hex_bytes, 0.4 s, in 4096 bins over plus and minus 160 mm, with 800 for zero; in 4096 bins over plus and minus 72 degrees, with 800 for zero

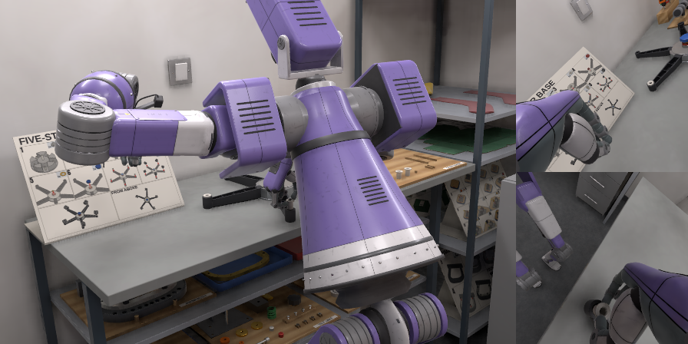R 68 532 1446, 35 89 29, -75 45 -49, 8, tips 18 30 107, 18 62 107, 6 46 63, -10 43 56. L -317 360 1325, 0 100 0, 21 0 -98, 0, tips 14 -41 123, 22 -50 125, 4 -50 125, -13 -51 122. Base. Camera 582, -1 29 96, 100 4 0

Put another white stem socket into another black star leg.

80482E853800800800FFF800800800800800800800800800800800800800800800800800800FFF800800800800800800800800800800800800800800800
